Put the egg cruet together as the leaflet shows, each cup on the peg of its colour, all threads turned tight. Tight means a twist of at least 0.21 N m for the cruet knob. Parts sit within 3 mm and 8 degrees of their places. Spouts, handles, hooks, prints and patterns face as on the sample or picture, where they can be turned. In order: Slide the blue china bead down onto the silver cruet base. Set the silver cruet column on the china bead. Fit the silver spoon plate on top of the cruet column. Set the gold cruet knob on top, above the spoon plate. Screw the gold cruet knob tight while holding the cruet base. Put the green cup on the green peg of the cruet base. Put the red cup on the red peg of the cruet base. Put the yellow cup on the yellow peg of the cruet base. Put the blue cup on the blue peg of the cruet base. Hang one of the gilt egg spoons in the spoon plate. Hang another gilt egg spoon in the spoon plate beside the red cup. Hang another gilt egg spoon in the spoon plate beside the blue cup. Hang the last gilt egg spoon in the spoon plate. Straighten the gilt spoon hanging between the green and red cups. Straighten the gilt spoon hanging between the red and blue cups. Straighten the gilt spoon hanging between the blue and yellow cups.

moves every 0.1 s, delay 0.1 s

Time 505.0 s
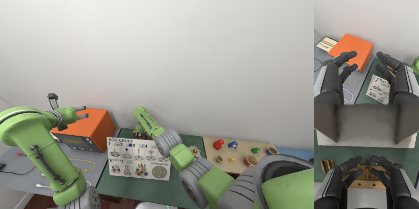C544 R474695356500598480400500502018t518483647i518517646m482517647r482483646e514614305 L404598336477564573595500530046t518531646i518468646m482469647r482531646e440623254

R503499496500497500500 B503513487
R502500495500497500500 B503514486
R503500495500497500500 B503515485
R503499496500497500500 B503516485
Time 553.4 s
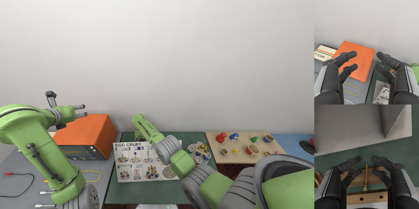C544 R472705351502599485401504513022t518480646i518518647m482520646r482480646e513617300 L404596336477564573595500530046t518531646i518468646m482469647r482531646e439621255

R502521502t500505500i500497500m500496500r500505500
R501516502500499501500m500496500
R501513501t500503499i500496499m500496499r500504499
R501509500t500508497i500487495m500488496r500512495
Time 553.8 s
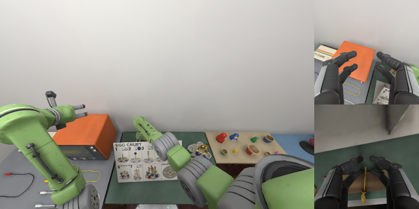C544 R473714352501599484401503512013t518486646i518515647m482516646r482485646e512618304 L404596336477564573595500530046t518531646i518468646m482469647r482531646e439621255

R501506499t500501500i500498500m500499500r500502500
R501503499501499500500t500498501i500503501r500498501
R501501499r500494503
Rm500502501
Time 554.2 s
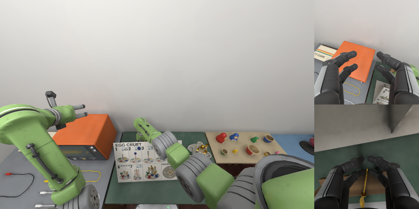C544 R473716352501599484401503511008t518487646i518511646m482513646r482488646e511618306 L404596336477564573595500530046t518531646i518468646m482469647r482531646e439621255

Rm500501501
hold
R501499499
hold
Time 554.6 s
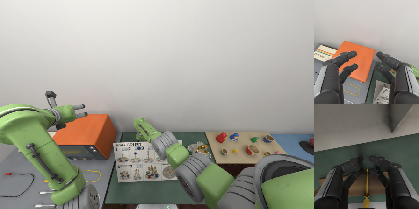C544 R473716352501599484401503511012t518486646i518514646m482514647r482486647e511618305 L404596336477564573595500530046t518531646i518468646m482469647r482531646e439621255

hold
hold
hold
hold
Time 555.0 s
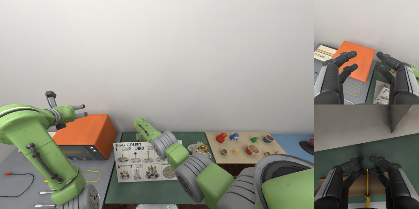C544 R473716352501599484401503511012t518486646i518514646m482514647r482486647e511618306 L404596336477564573595500530046t518531646i518468646m482469647r482531646e439621255

hold
hold
hold
hold
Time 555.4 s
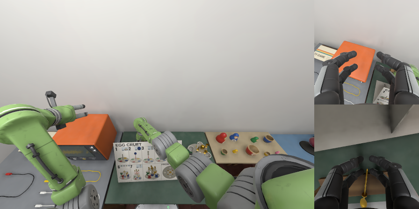C544 R473716352501599484401503511012t518486646i518514646m482514647r482486647e511618306 L404596336477564573595500530046t518531646i518468646m482469647r482531646e439621255

hold
hold
hold
hold
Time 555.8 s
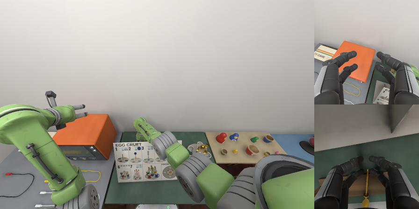C544 R473716352501599484401503511012t518486646i518514646m482514647r482486647e511618306 L404596336477564573595500530046t518531646i518468646m482469647r482531646e439621255

hold
hold
hold
hold
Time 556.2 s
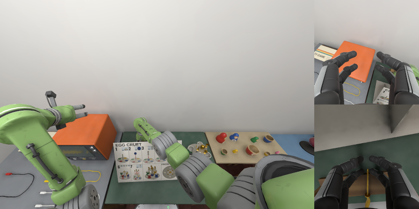C544 R473716352501599484401503511012t518486646i518514646m482514647r482486647e511618306 L404596336477564573595500530046t518531646i518468646m482469647r482531646e439621255

hold
hold
hold
hold
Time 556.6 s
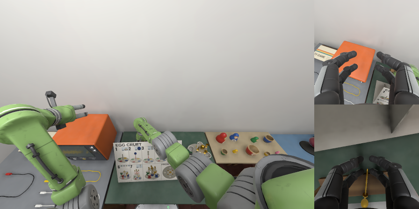C544 R473716352501599484401503511012t518486646i518514646m482514647r482486647e511618306 L404596336477564573595500530046t518531646i518468646m482469647r482531646e439621255

hold
hold
hold
hold
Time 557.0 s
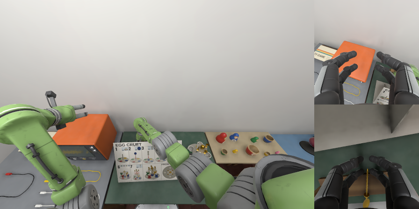C544 R473716352501599484401503511012t518486646i518514646m482514647r482486647e511618306 L404596336477564573595500530046t518531646i518468646m482469647r482531646e439621255

hold
hold
hold
hold
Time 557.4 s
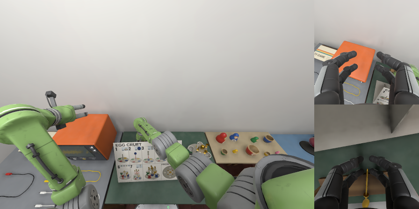C544 R473716352501599484401503511012t518486646i518514646m482514647r482486647e511618306 L404596336477564573595500530046t518531646i518468646m482469647r482531646e439621255

hold
hold
hold
hold
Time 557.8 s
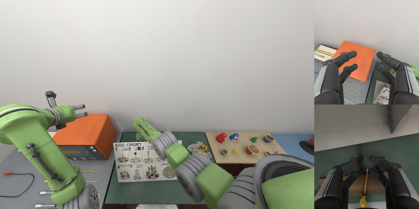C544 R473716352501599484401503511012t518486646i518514646m482514647r482486647e511618306 L404596336477564573595500530046t518531646i518468646m482469647r482531646e439621255

hold
hold
hold
hold
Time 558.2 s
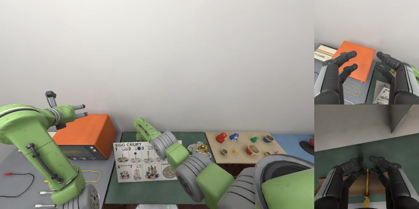C544 R473716352501599484401503511012t518486646i518514646m482514647r482486647e511618306 L404596336477564573595500530046t518531646i518468646m482469647r482531646e439621255

hold
hold
hold
hold
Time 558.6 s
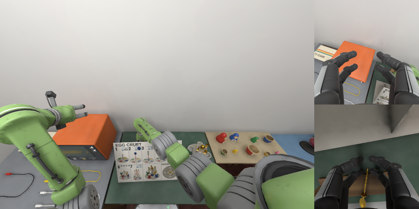C544 R473716352501599484401503511012t518486646i518514646m482514647r482486647e511618306 L404596336477564573595500530046t518531646i518468646m482469647r482531646e439621255

hold
hold
hold
hold
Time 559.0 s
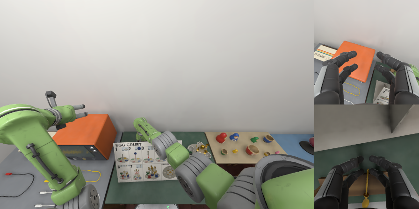C544 R473716352501599484401503511012t518486646i518514646m482514647r482486647e511618306 L404596336477564573595500530046t518531646i518468646m482469647r482531646e439621255

R501499499
R500500499
hold
hold
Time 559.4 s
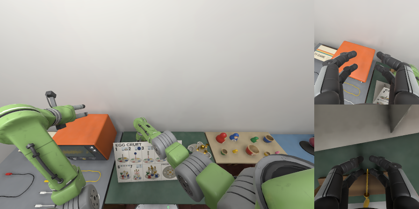C544 R472717352501599484401503511012t518486646i518514646m482514647r482486647e510618306 L404596336477564573595500530046t518531646i518468646m482469647r482531646e439621255

hold
hold
hold
R501498499
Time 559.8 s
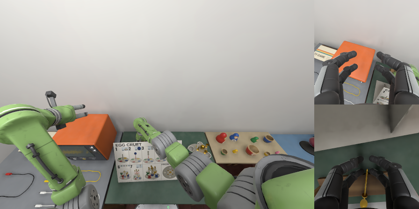C544 R472717352501599484401503511012t518486646i518514646m482514647r482486647e510618306 L404596336477564573595500530046t518531646i518468646m482469647r482531646e439621255

hold
hold
hold
hold
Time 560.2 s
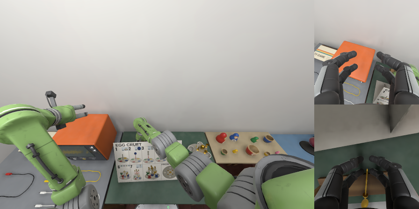C544 R472717353501599484401503511012t518486646i518514646m482514647r482486647e510618306 L404596336477564573595500530046t518531646i518468646m482469647r482531646e439621255

Rm500494500r500506500
hold
hold
hold
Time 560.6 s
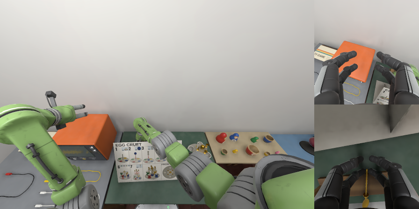C544 R472716353501599484401503511012t518486646i518514646m482510647r482490647e510618306 L404596336477564573595500530046t518531646i518468646m482469647r482531646e439621255

Rm500497499r500503499
R501499498m500495499r500504499
Rm500494498r500505498
Rm500493498r500506497
Rm500493497r500507497
Rm500492497r500508497
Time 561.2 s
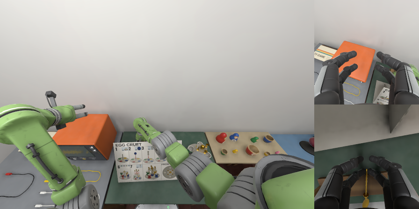C544 R472716352501599484401503511012t518486646i518514646m482509647r482491647e510618306 L404596336477564573595500530046t518531646i518468646m482469647r482531646e439621255

hold
hold
R504494493497500500500e504504497
R506490486494499500500e507509493
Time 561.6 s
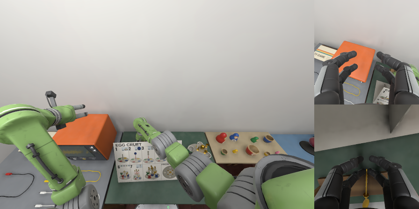C544 R472716352501599484401503511012t518486646i518514646m482508647r482491647e510618306 L404596336477564573595500530046t518531646i518468646m482469647r482531646e439621255

R508489480490497501500e508506496
R509490478488496503500
R509491477487496503500
R510492476487496502500
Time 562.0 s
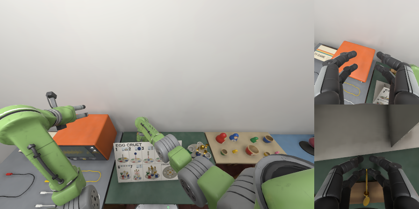C544 R475713344500595470400502506012t518486646i518514646m482508647r482491647e513621304 L404597336477564573595500530046t518531646i518468646m482469647r482531646e439621254

R509493477487495502500e502496505
R509495476486494502500e500497507
R508497476486494501500
R508499477487495501500
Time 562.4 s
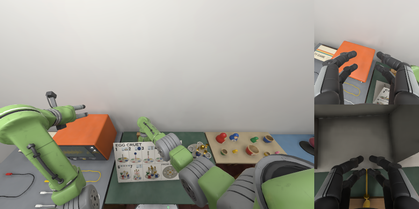C544 R478710334500588452400499498012t518486646i518514646m482508647r482491647e515620304 L404596336477564573595500530046t518531646i518468646m482469647r482531646e439621255

R506503483490497501500
R504507489
R502506494498500500500
R501504495
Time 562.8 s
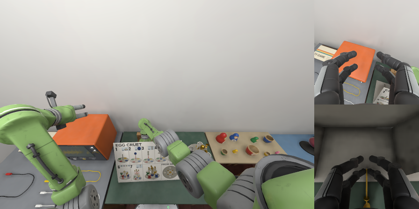C544 R480712328501582442400498495012t518486646i518514646m482508647r482491647e513618308 L404596336477564573595500530046t518531646i518468646m482469647r482531646e439621254

R501501498
hold
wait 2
Rm500499500r500501500
Rm500499500r500501500
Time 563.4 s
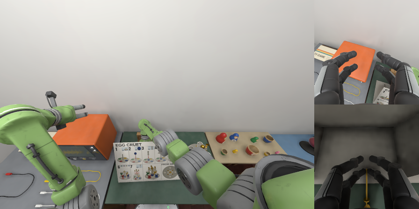C544 R480713327501581442400498495012t518486646i518514646m482508647r482491647e513618309 L404596336477564573595500530046t518531646i518468646m482469647r482531646e439621255

Rt500499500i500501500m500501500r500499500
Rt500498500i500502500m500501499r500499499
Rt500497500i500503500m500502499r500498499
Rt500496500i500504500m500503500r500497500
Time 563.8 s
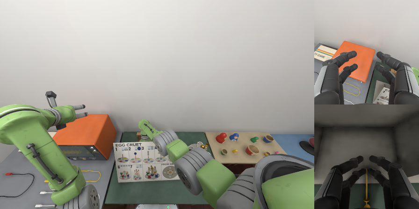C544 R480713327501581442400498495013t518485646i518515646m482510647r482490647e513619309 L404596336477564573595500530046t518531646i518468646m482469647r482531646e439621254

Rt500492500i500509500m500512500r500488500
Rt500492500m500513500r500487500
Rt500495500i500505500
Rr500495500
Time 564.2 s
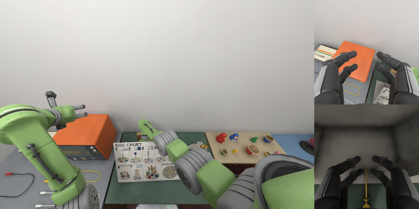C544 R480713327501581442400498495028t518477646i518522646m482519647r482481647e513619309 L404596336477564573595500530046t518531646i518468646m482469647r482531646e439621255

hold
hold
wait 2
R501497502501500500500
R501493509505500500500e504506494
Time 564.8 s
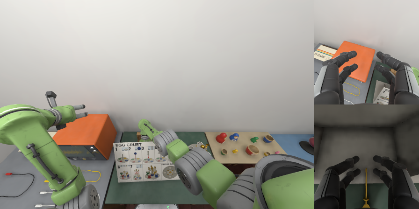C544 R480713327501581442400498495032t518476646i518523646m482524647r482476647e513619309 L404596336477564573595500530046t518531646i518468646m482469647r482531646e439621255

R500492516510500499500
R500493517513500498500
R499495519514500498500
R499496521514500498500
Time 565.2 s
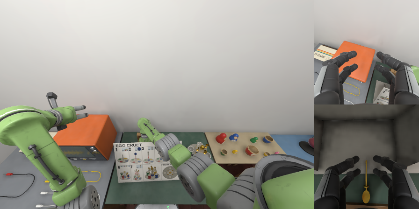C544 R480712334503588452400501495032t518476646i518523646m482524647r482476647e515623304 L404597335477564573595500530046t518531646i518468646m482469647r482531646e440622254

R499499522513499498500
R499501522513499498500
R500502519512499498500
R500501515510500499500
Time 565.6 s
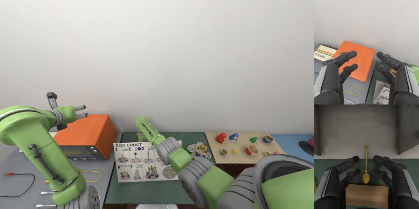C544 R479712344506595470400505495032t518476646i518523646m482524647r482476647e515625302 L404597336477564573595500530046t518531646i518468646m482469647r482531646e440622254

R501500510506500499500
R501500506504500499500
R501500503
hold
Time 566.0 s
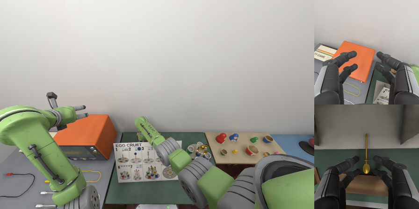C544 R479712349508598480400507495032t518476646i518523646m482524647r482476647e514626301 L404597336477564573595500530046t518531646i518468646m482469647r482531646e440622254

hold
hold
R501503500499501501500
R502506500498501501500
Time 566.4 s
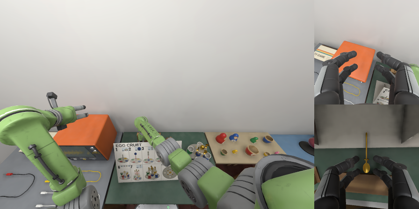C544 R479713350508598480400507495032t518476646i518523646m482524647r482476647e514626301 L404597336477564573595500530046t518531646i518468646m482469647r482531646e440622254

R503508501498502501500
R503508501498503501500
R503505500498502501500
R502503499
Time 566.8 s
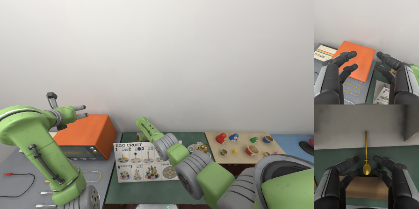C544 R479716350506597476400506498032t518476646i518523646m482524647r482476647e513622305 L404597336477564573595500530046t518531646i518468646m482469647r482531646e440622254

hold
hold
hold
R502499498
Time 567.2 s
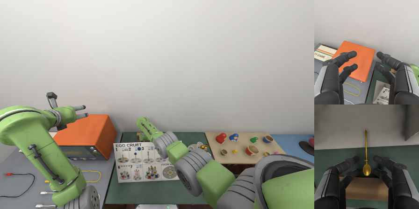C544 R480717350506597476400505498032t518476646i518523646m482524647r482476647e513621307 L404597335477564573595500530046t518531646i518468646m482469647r482531646e440622254

R502499497
hold
hold
hold
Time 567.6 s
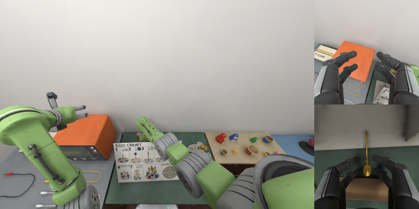C544 R480717350506597476400505498032t518476646i518523646m482524647r482476647e513622306 L404597336477564573595500530046t518531646i518468646m482469647r482531646e440622254

Rm500491500r500509500
R501499498
Rm500490499r500510499
Rm500490498r500510498
Rm500489498r500511498
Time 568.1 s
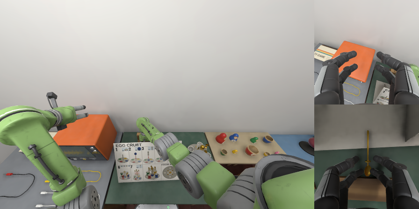C544 R480717350506597476400505498032t518476646i518523646m482515647r482485646e513622306 L404597336477564573595500530046t518531646i518468646m482469647r482531646e440622254

Rm500491498r500509498
Rm500493498r500507498
Rm500489496r500510497
Rm500488495r500511496
